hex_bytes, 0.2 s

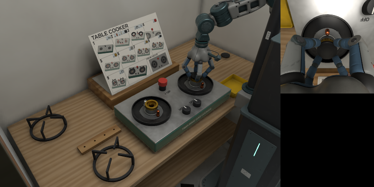R 265 691 976, 0 100 0, -100 0 9, 53, tips 0 -36 157, 36 0 157, 0 35 157, -36 0 157. Base. Camera 832, -1 64 77, 100 2 0

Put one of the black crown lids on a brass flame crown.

8027FB83F800800800C40800800800800800800800800800800800800800800800
